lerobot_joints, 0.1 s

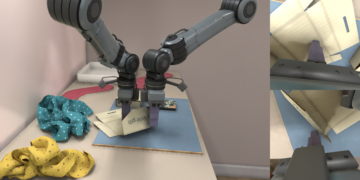R joints -3 20 -71 88 -11 -68 33, 125 -26 48, -1 0 -100, 77 -64 -1, 0. L joints 12 6 -66 64 -29 -61 -49, 253 -18 22, 0 0 -100, 64 -77 -1, 0. Torso joints 786. Base. Camera -377 559 422, 67 -66 -32, -69 -72 3
{"right_j1.pos": -2.8, "right_j2.pos": 20.2, "right_j3.pos": -71.1, "right_j4.pos": 88.2, "right_j5.pos": -11.5, "right_j6.pos": -67.9, "right_j7.pos": 32.9, "right_grip.pos": 0, "left_j1.pos": 12.4, "left_j2.pos": 5.8, "left_j3.pos": -66.4, "left_j4.pos": 63.6, "left_j5.pos": -29.0, "left_j6.pos": -60.6, "left_j7.pos": -48.6, "left_grip.pos": 0, "t1.pos": 786.0, "forward.pos": 0.0, "left.pos": 0.0, "turn_left.pos": 0.0}

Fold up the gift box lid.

{"right_j1.pos": -3.0, "right_j2.pos": 20.7, "right_j3.pos": -69.1, "right_j4.pos": 90.1, "right_j5.pos": -12.9, "right_j6.pos": -69.2, "right_j7.pos": 32.6, "right_grip.pos": 0, "left_j1.pos": 12.7, "left_j2.pos": 5.4, "left_j3.pos": -67.1, "left_j4.pos": 61.9, "left_j5.pos": -27.9, "left_j6.pos": -59.2, "left_j7.pos": -49.0, "left_grip.pos": 1, "t1.pos": 785.2, "forward.pos": 0.1, "left.pos": -0.1, "turn_left.pos": 0.0}
